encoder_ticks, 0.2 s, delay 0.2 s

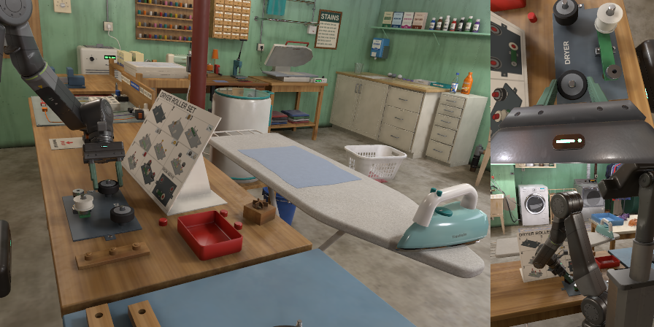R joints -31 32 109 -34 67 -36, 428 27 42, -1 -62 -79, -100 2 0, 57. Torso joints 382. Base. Camera 243 -1029 501, 49 81 -34, 87 -49 9
1690,2407,3288,1657,2805,1638,57,382,0,0,2048

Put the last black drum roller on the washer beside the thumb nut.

1691,2407,3289,1656,2804,1638,69,382,0,0,2048
